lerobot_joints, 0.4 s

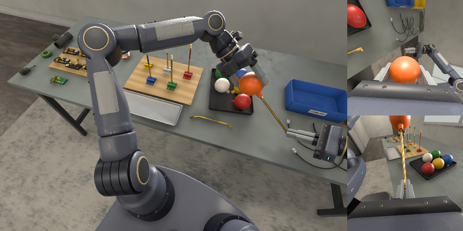R joints 19 31 -9 100 49 75 44, 457 -198 165, 11 90 -42, 99 -12 0, 3. L joints 29 48 68 86 -11 61 -158, 481 -7 288, -10 -81 -57, -11 -56 82, 73. Torso joints 465. Camera 34 33 690, 47 26 -85, 49 -87 0
{"right_j1.pos": 18.9, "right_j2.pos": 31.4, "right_j3.pos": -8.9, "right_j4.pos": 99.6, "right_j5.pos": 49.0, "right_j6.pos": 74.9, "right_j7.pos": 43.7, "right_grip.pos": 3, "left_j1.pos": 28.9, "left_j2.pos": 47.8, "left_j3.pos": 68.0, "left_j4.pos": 85.9, "left_j5.pos": -10.9, "left_j6.pos": 60.7, "left_j7.pos": -158.0, "left_grip.pos": 66, "t1.pos": 465.2}

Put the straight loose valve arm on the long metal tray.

{"right_j1.pos": 18.9, "right_j2.pos": 31.2, "right_j3.pos": -9.0, "right_j4.pos": 99.7, "right_j5.pos": 49.0, "right_j6.pos": 74.7, "right_j7.pos": 43.9, "right_grip.pos": 0, "left_j1.pos": 27.7, "left_j2.pos": 45.2, "left_j3.pos": 63.7, "left_j4.pos": 86.2, "left_j5.pos": -5.9, "left_j6.pos": 59.9, "left_j7.pos": -143.6, "left_grip.pos": 78, "t1.pos": 465.3}
